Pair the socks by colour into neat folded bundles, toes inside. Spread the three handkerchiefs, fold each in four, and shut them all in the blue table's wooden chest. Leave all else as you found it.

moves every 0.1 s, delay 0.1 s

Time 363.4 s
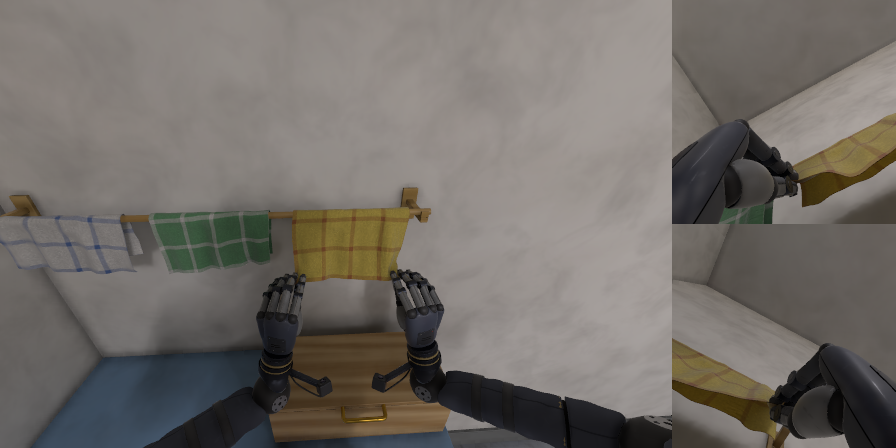C527 R534581353472449582504414448000t515540625i521550626m504547626r487547621l473549609e610598288 L484580349517450585496586551000t514459626i521449626m504449626r488453622l473451609e413618271 E497528

R501501480498500500500 L501500479498500500500
R501501481498500500500 L501501480498500500500
R501500484 L501501484498500499500
R501500488499500500500 L500501489
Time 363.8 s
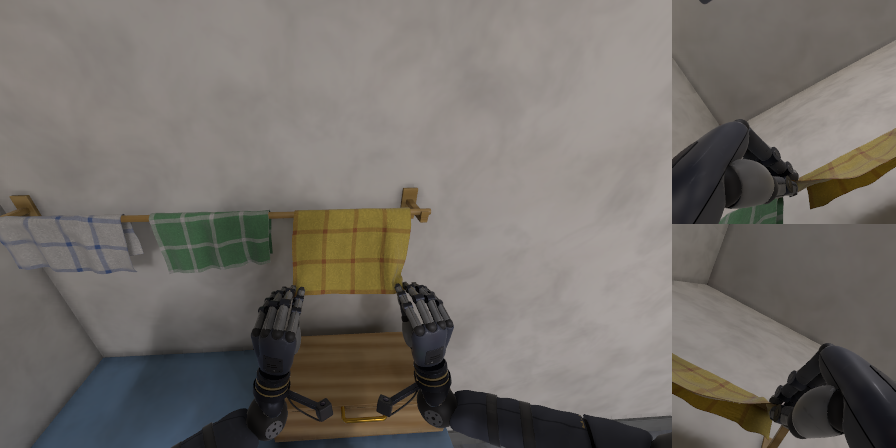C527 R535581345472452583504413451000t515540625i521550626m504547626r487547621l473549609e614598283 L484581341516453587496588548000t514459626i521449626m504449626r488453622l473451609e410620266 E497528

R500500494 L500500495
hold
hold
hold
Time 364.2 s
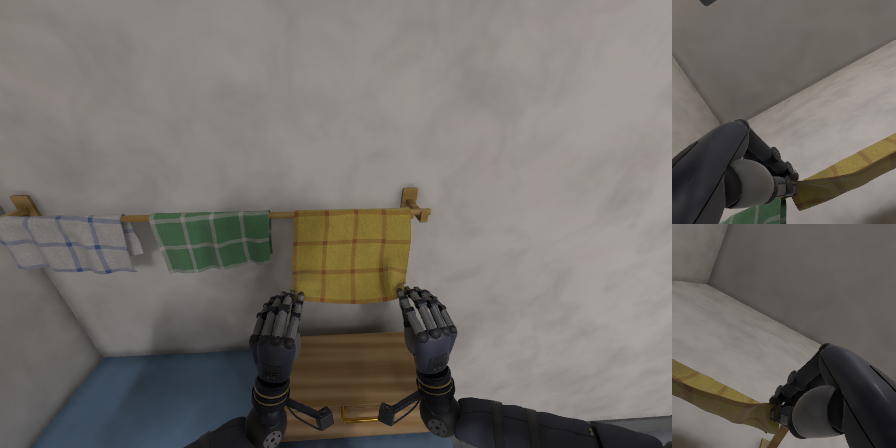C527 R535581343472453583504413452000t515540625i521550626m504547626r487547621l473549609e615598282 L484581340516453587496588548000t514459626i521449626m504449626r488453622l473451609e409620265 E497528

hold
hold
hold
hold
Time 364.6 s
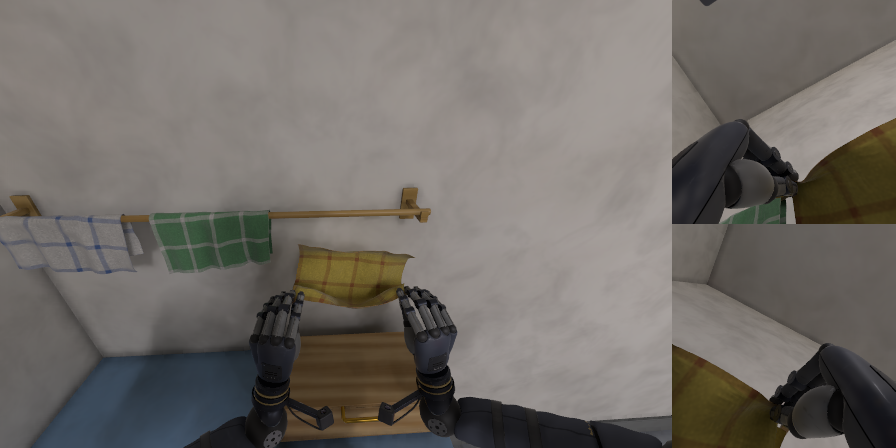C527 R535581343472453583504413452000t515540625i521550626m504547626r487547621l473549609e615598283 L484581340516453587497588548000t514459626i521449626m504449626r488453622l473451609e409620265 E497528

hold
hold
hold
hold
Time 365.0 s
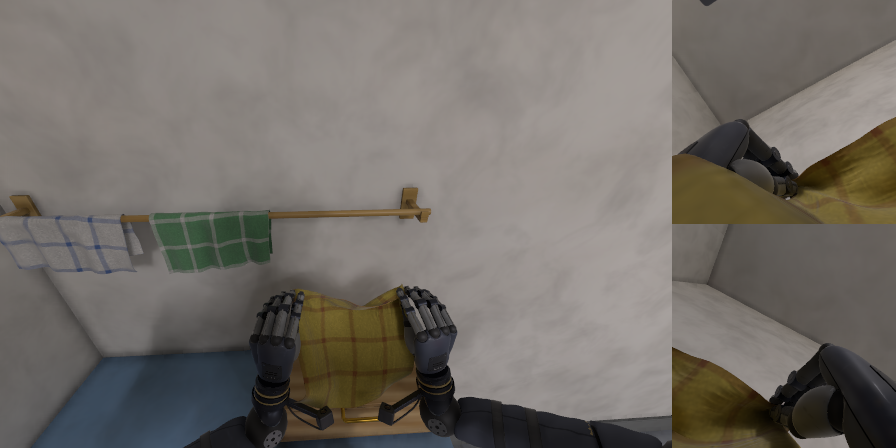C527 R535581343472453583504413452000t515540625i521550626m504547626r487547621l473549609e615598283 L484581340516453587497588548000t514459626i521449626m504449626r488453622l473451609e410620265 E497528

hold
hold
hold
hold
